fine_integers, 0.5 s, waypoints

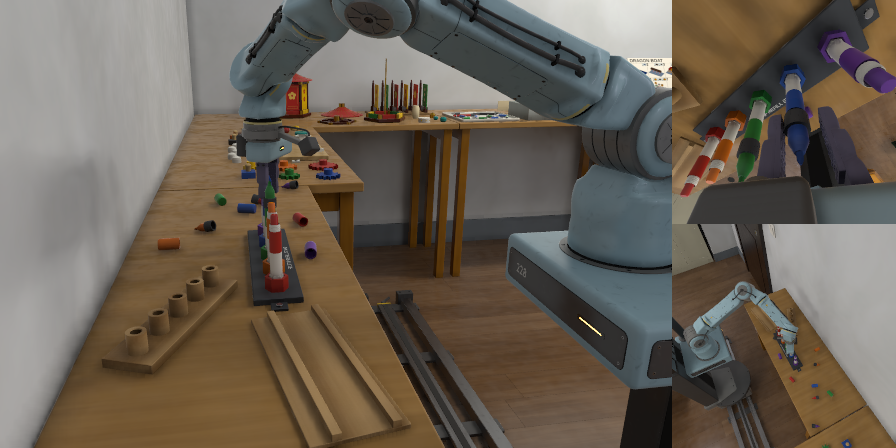R 555 -262 115, 0 0 -100, -45 -89 0, 30. Base. Camera 589 703 361, -15 -94 -30, -99 16 0
55508,-26216,11511,-30550,7264,-51,2975,0,0,0

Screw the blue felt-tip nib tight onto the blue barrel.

54445,-25965,11593,-30737,-6323,-26,2975,6,-1,0
